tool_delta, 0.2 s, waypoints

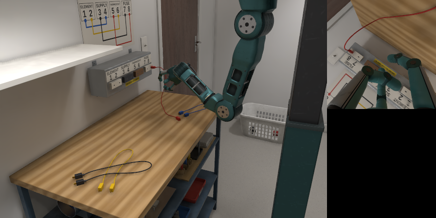R -6 424 1375, -54 53 65, -67 19 -71, 35, tips 0 30 106, 21 12 153, -20 12 152. Base. Camera 603, -1 39 92, 100 4 0

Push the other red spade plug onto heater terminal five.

R526510493485520492500t500500500i500500499m500500500
